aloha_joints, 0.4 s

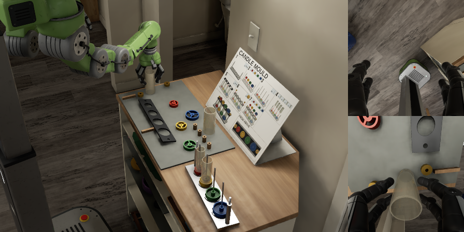R joints -34 40 12 39 149 107 14, 559 135 79, 2 7 -100, -97 26 0, 42, tips 18 -29 147, 18 29 146, -18 29 147, -18 -29 146. L joints 45 -21 93 46 106 164 -172, 363 480 249, 0 0 -100, 61 -79 0, 126, tips 18 74 147, 18 -74 147, -18 -74 147, -18 74 147. Torso joints 839. Base. Camera -302 -1359 1200, 44 66 -61, 83 -55 0
[0.785, -0.366, 1.620, 0.805, 1.843, 2.863, -2.995, 1.00, 0.018, 0.074, 0.147, 0.018, -0.074, 0.147, -0.018, -0.074, 0.147, -0.018, 0.074, 0.147, -0.587, 0.694, 0.210, 0.687, 2.594, 1.866, 0.252, 0.33, 0.018, -0.029, 0.147, 0.018, 0.029, 0.146, -0.018, 0.029, 0.147, -0.018, -0.029, 0.146, 0.839, 0.000, 0.000, 0.000]

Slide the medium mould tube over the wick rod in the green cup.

[0.785, -0.366, 1.620, 0.805, 1.843, 2.863, -2.995, 1.00, 0.018, 0.074, 0.147, 0.018, -0.074, 0.147, -0.018, -0.074, 0.147, -0.018, 0.074, 0.147, -0.585, 0.683, 0.220, 0.696, 2.589, 1.877, 0.245, 0.33, 0.019, -0.030, 0.147, 0.018, 0.029, 0.146, -0.018, 0.029, 0.147, -0.018, -0.029, 0.146, 0.839, 0.000, 0.000, 0.000]
